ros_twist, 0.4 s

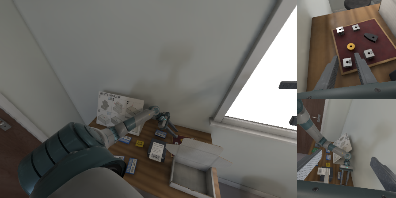R 543 -60 600, -18 93 -33, 95 25 19, 128. L 608 248 57, 27 -67 -69, -93 -37 0, 42. Base. Camera 118 61 781, 56 55 -62, 70 -71 0

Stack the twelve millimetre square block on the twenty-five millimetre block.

right_twist: {linear: {x: 0.000, y: 0.000, z: 0.000}, angular: {x: 0.00, y: 0.00, z: 0.00}}
right_gripper: {position: 0.128}
left_twist: {linear: {x: 0.005, y: -0.010, z: -0.042}, angular: {x: 0.00, y: 0.00, z: 0.00}}
left_gripper: {position: 0.042}
cmd_vel: {linear: {x: 0.000, y: 0.000}, angular: {z: 0.000}}
